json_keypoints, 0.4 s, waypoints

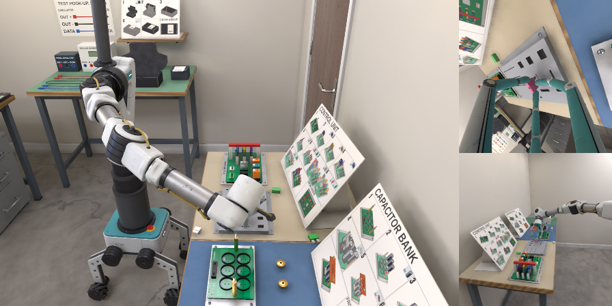R 598 -444 46, -4 64 -77, -84 -44 -32, 20, tips 0 -21 199, 5 3 198, -19 12 199. Base. Camera 651 -1330 799, -10 86 -51, 99 10 -2
{"arm": {"points": [603.1, -520.8, 138.2, 614.7, -435.2, 52.6, 581.3, -452.7, 39.8], "thumb": [0.0, -20.8, 199.1], "index": [5.0, 2.6, 197.8], "middle": [-19.2, 12.0, 199.4]}, "base": [0.0, 0.0, 0.000]}

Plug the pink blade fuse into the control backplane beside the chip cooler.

{"arm": {"points": [605.2, -516.8, 133.5, 609.5, -435.7, 44.4, 588.8, -446.7, 36.8], "thumb": [0.0, -16.7, 198.1], "index": [4.9, 2.5, 197.8], "middle": [-14.8, 6.7, 197.6]}, "base": [0.1, 0.1, 0.000]}
